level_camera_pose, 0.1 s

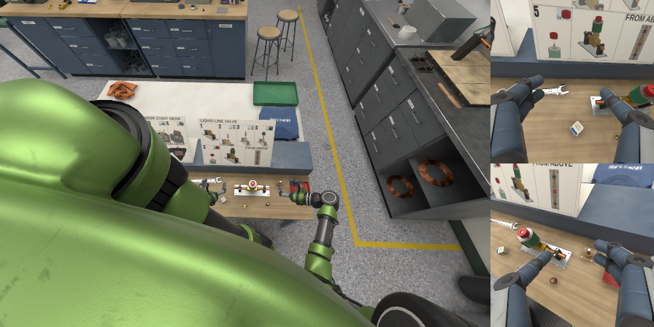R 216 837 291, -36 64 68, 90 7 42, 64, tips 0 -41 146, 12 40 147, -12 40 147. L -165 835 300, 10 58 81, 99 0 -12, 85, tips 0 52 146, 12 -50 147, -12 -50 147. Base. Head 29 63. Camera 1818, 0 89 45, 100 0 0
R554709323464564568590507542064t500500500i500500500m500500500 L459709325510558581599500488085t500500500i500500500m500500500 B500500500 E500500

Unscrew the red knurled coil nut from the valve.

R548710324473571565596513526043t500512500i500488500m500488500
